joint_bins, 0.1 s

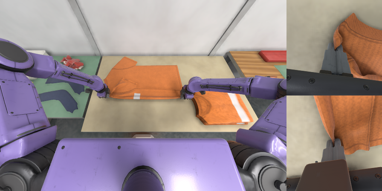R joints 109 54 33 106 -82 -52 -26, 459 -312 821, 8 0 -100, 100 0 8, 4. L joints 119 27 11 105 -61 -26 -37, 469 288 821, 8 0 -100, 100 0 8, 4. Torso joints 805. Base. Head 0 62. Camera 114 0 1501, 47 0 -88, 0 -100 0

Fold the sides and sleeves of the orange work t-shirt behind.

130 131 126 132 125 127 130 0 130 128 126 132 125 130 130 0 128 128 128 128 128 128
